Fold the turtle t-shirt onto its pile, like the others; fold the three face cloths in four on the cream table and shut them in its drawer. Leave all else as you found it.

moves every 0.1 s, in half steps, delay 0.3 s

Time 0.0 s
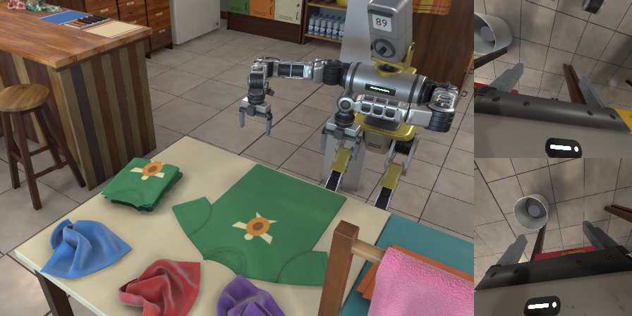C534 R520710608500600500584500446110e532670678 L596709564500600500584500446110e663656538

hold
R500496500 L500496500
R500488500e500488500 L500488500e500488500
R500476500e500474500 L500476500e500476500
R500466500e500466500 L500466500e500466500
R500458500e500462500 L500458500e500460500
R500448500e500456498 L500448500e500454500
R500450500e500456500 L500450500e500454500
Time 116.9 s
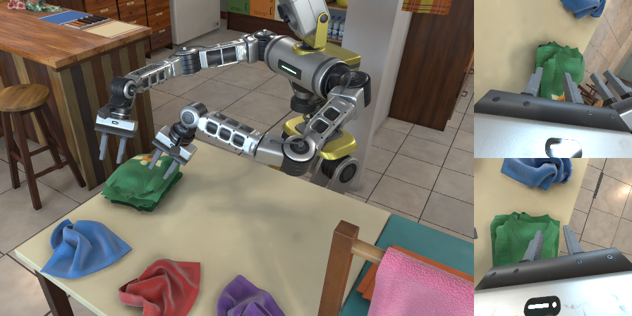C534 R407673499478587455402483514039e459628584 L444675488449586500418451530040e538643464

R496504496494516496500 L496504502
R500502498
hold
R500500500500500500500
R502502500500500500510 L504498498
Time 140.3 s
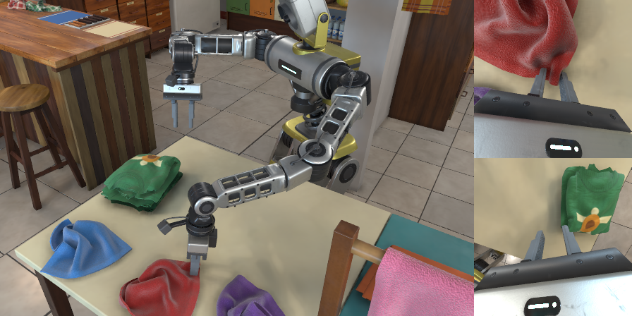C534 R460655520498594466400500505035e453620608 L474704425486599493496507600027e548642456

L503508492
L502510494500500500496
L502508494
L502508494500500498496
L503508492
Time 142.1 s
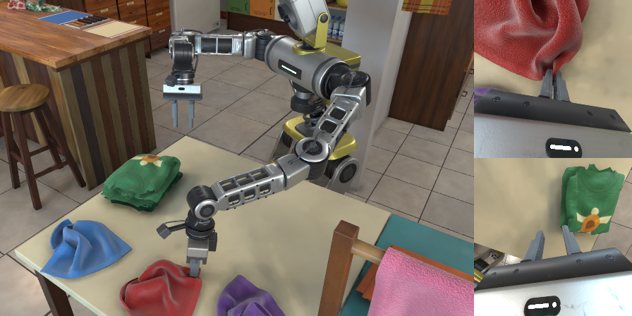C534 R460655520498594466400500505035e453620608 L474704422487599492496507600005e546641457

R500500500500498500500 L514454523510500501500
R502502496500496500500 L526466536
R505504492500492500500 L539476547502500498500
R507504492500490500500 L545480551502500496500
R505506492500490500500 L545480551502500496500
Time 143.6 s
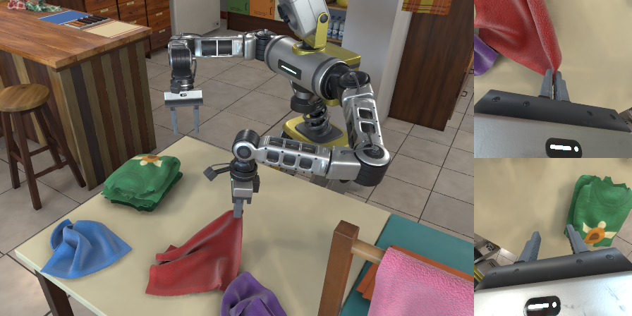C534 R464658514506594466401501484051e453622602 L504684457491600500497500600005e580636445

R517514459494482498500 L561516546500504496500
R517514457496482498500 L561516546500504496500
R517512457496482500500 L561516546502504494500
R517512459494482500500 L561516544502504494500
R515514459494484498500 L561516544500506494500
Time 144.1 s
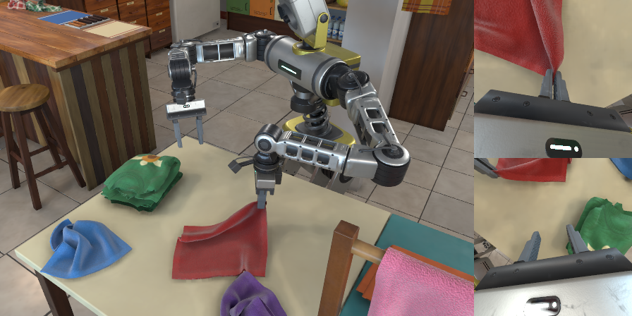C534 R468662502514592464406501467051e456626592 L521689470495600500501500600005e592636445

R515512461496484498500 L557514542
R510506477498490500500 L534508526500502496500
L511502509
L500500502
hold
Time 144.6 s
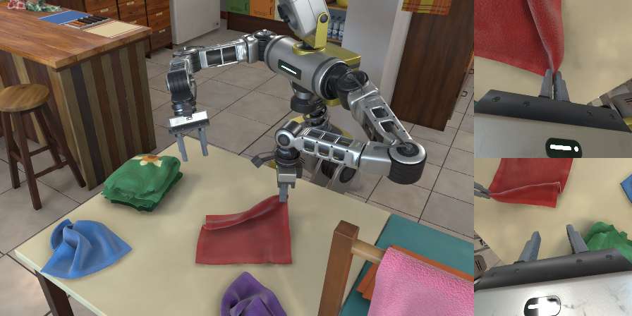C534 R472665492520591463411501454051e459628583 L536692480500600500505500600005e600636446

R500500500
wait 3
R498500502 L498500500 B500500501
L496500500502502500500 B500500503
R496500502 L496500500 B499500505
R494500504500502500500 L494500502500502500500 B499500507
R494500506 L492500501 B499500509
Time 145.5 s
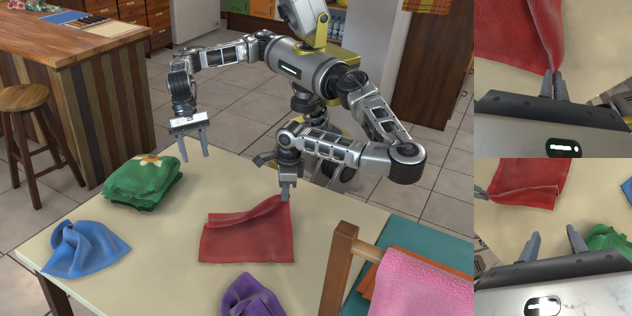C534 R472665492520591463411500454051e459628583 L536692480500600500505500600005e600636446

R491500507500502500500 L488500501500502500500 B499500511
R487500509500504500500 L486500501500504500500 B498500513
R485500511500504500500 L484500503500506500500 B498500515
R483500515500504500500 L482500505500506502500 B498500517
R479500517500506500500 L478500504500506500500 B498500518
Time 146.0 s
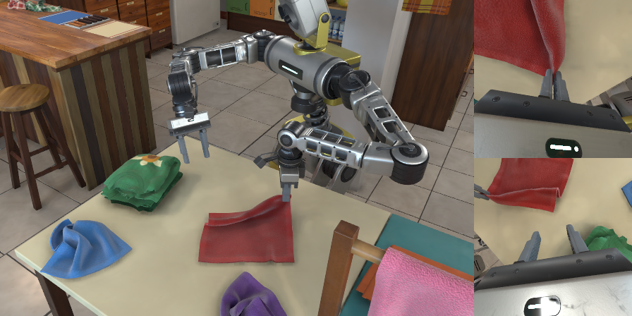C534 R473665490521591463412501452051e458628582 L537692480500600501503499600005e602637447

R477500518500508500500 L476500504500506500500e470502496 B497500519
R477500520500508500500 L474500504500506500500 B497500520
R474500522500508500500 L472500504500508500500 B497500521
R472500522500506500500 L470500504500508500500 B498500522
R470500522500508500500 L468500504500508500500 B497500523
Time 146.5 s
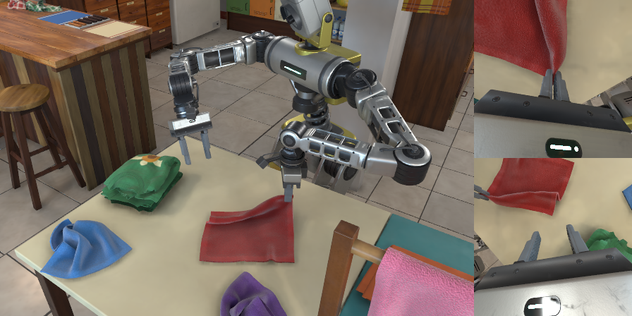C534 R474665489521591463413500451051e456628580 L539692480500600500502500600005e605638450

R470500524500508500500 L468500506500508500500 B497500523
R472500526500508500500 L467500508500508502500 B497500523
R470500526500510500500 L466500506500510502500 B497500523
R468502526500510500500 L466500506500510500500 B497500523
R468500526500508500500 L468500506500510500500 B497500523
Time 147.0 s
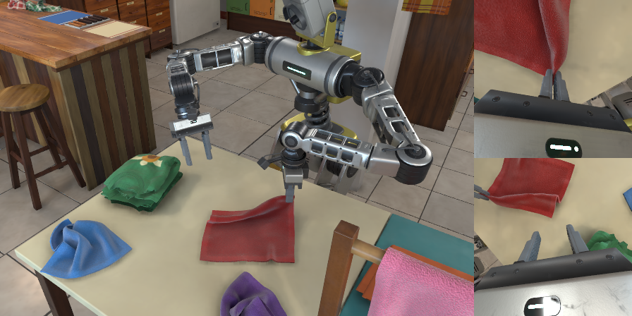C534 R475665488521591463413500450051e454628579 L540692479500600500501500600005e607641453

R470500526500508500500 L468500506500508500500 B497500522
R470500526500510500500 L467500508500508500500 B498500521
R470500526500510500500 L467500508500508500500 B498500520
R470500524502508500500 L468500506500508500500 B498500519
R474500524502506500500 L472500506500508500500 B497500518
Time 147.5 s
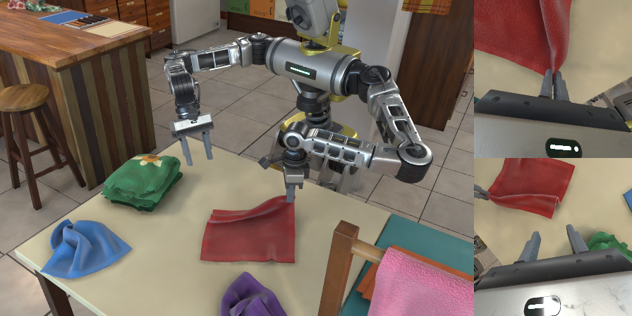C534 R475665488521590463413500451051e451629579 L540692479500600500501500600005e608643457

R476500522500508500500 L474500504500508500500 B498500516
R477500520500508500500 L474500504500508500500 B498500515
R477500518500506500500 L476500504500508500500 B498500513
R481500519500506500500 L480500505500506500500 B499500511
R483500517 L481498507500504502500 B499500509
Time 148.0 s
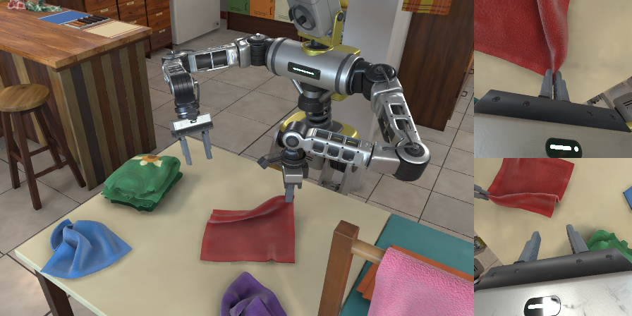C534 R475665489521591463412500452051e449629579 L539692479500600500502500600005e608644460

R485502513500504500500 L484500503500504500500 B499500507
R489500511500504500500 L486500503500504500500 B499500504
R491500509 L490500503 B500500502
R493500508500502500500 L492500501500502500500
R496500506 L494500502
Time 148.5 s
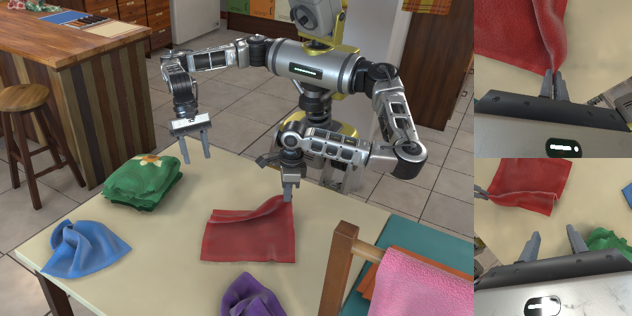C534 R473665490520591463412500452051e448629581 L538692480500600500504500600005e607644462

R498500504500502500500 L498500502500502500500
hold
L500500500
hold
hold
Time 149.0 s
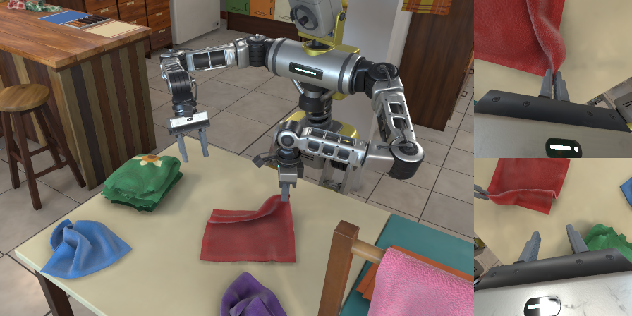C534 R472665492520590462411500454051e448629582 L536692480500600500505500600005e606644462

R509512493502488506500
R515524487505474510500
R517530483505470512500
R517530483505470512500
R517530485505470512500
R517528485505470512500
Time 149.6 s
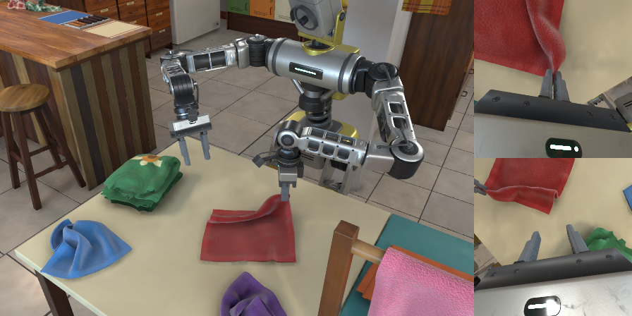C534 R474669490519592467418497443051e449630577 L536692480500600500505500600005e606644462

R517528483505470512500
R515528483505470512500
R515528483505470512500
R515528485505470512500
R517528485503470512500
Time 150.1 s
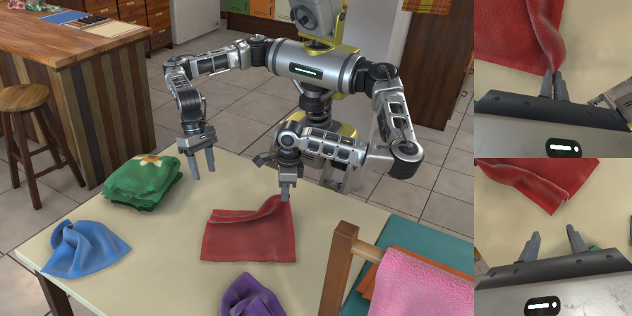C534 R479677485516596477439492422051e453631567 L536692480500600500505500600005e606644462

R517528483503472512500
R515528483505472512500
R515528483505470512500
R515528483505470512500
R515528483505470512500
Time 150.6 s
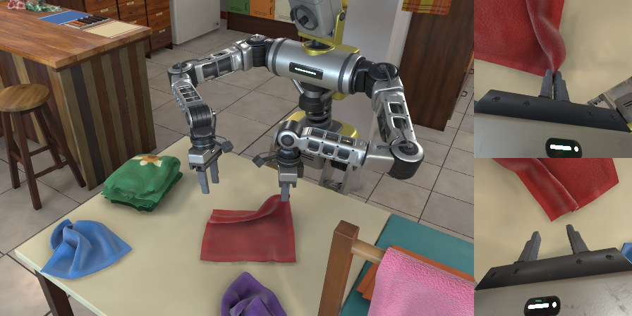C534 R483685481510598485465490407051e459633557 L536692480500600500505500600005e606644462

R515528483505470512500
R513526485503472512500
R509516491501484508500
hold
hold
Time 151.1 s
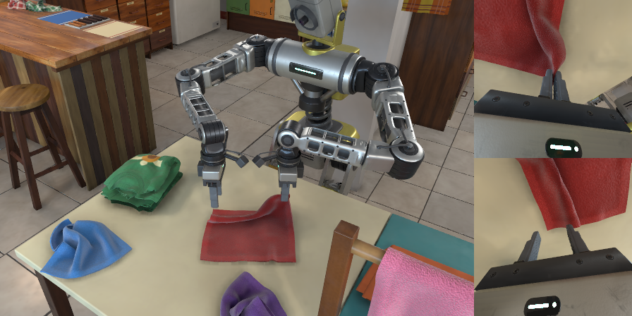C534 R487693476502600493494493400051e466634549 L536692480500600500505500600005e606644462

hold
R500512500
R500524500
R500530502
R498528500
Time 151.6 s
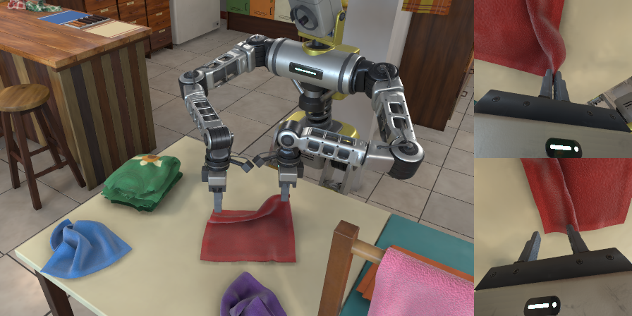C534 R488695475500600493498493400051e467634548 L536692480500600500505500600005e606644462

R498528500
R500526502500498500500
R500516502
R500506500500500500497
hold
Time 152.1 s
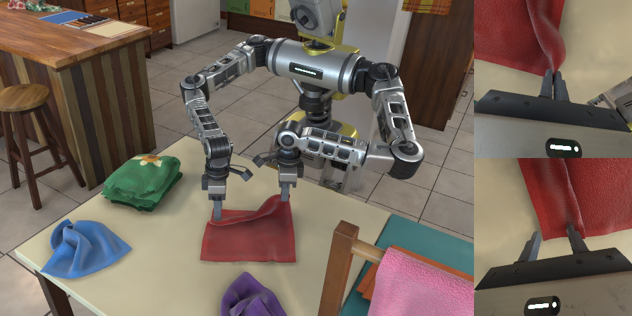C534 R488703476500600493499493400051e468638548 L536692480500600500505500600005e606644462

R500500500
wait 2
R500502500
R500504500
R500506500
hold
R500504500
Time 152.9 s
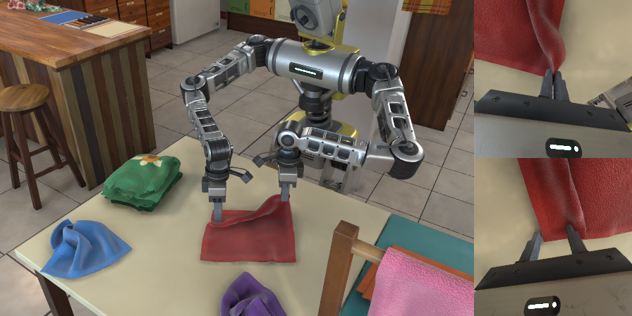C534 R488704476500600493499493400048e468639548 L536692480500600500505500600005e606644462

R500506500
R500506498500500500497
hold
R500508496500500498495
R500506494
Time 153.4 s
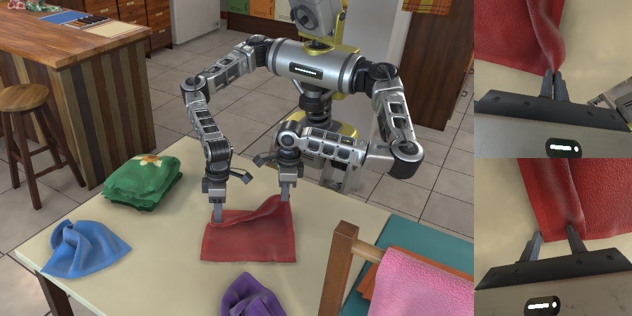C534 R488704476500600493499493400046e468639548 L536692480500600500505500600005e606644462

R500506494500500500496
R499506492
R498506494500500500496
R498506494
R500506496500500500497
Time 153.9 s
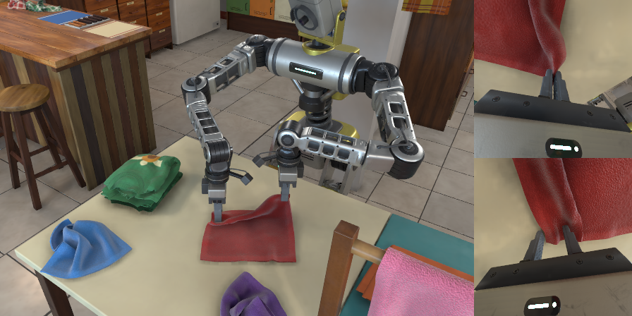C534 R488705475500600493499493400037e469639547 L536692480500600500505500600005e606644462

R500506494
R500508496500500500496
R500508496
R500506496502500500496
R500506494
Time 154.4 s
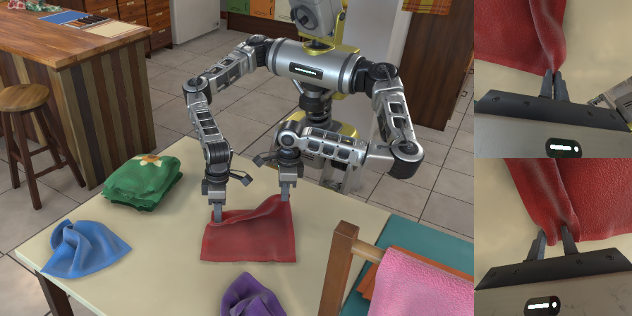C534 R488705473500600492499492400026e470639546 L536692480500600500505500600005e606644462

R500508496500500500497
R500508496
R500506496502500498496
hold
R500508496500500500496
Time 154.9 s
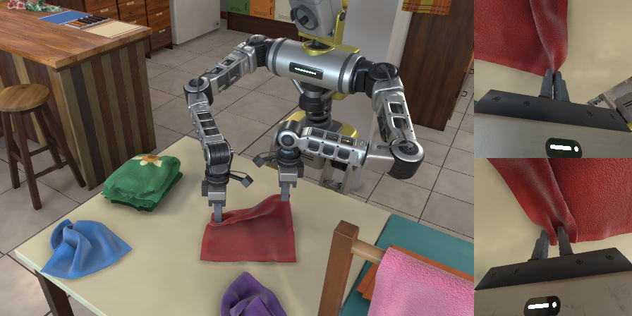C534 R488705472500600492499492400018e471639545 L536692481500600500505500600005e606644462

R500508496
R500506496500500500494
R500506494502500500494
R498508494
hold
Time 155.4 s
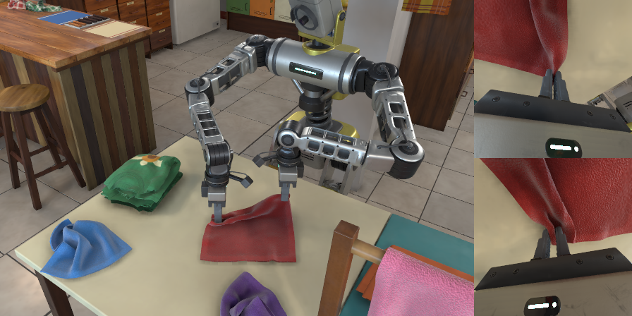C534 R488704471500600492499492400006e472639544 L536692480500600500505500600005e606644462

hold
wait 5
R499482510502500498500 L502486500500500502500
R496456522504500494500 L502472500500498504500
R496440526504500494500 L504468500500496504500
R498438526504500494490 L504468500502498504500
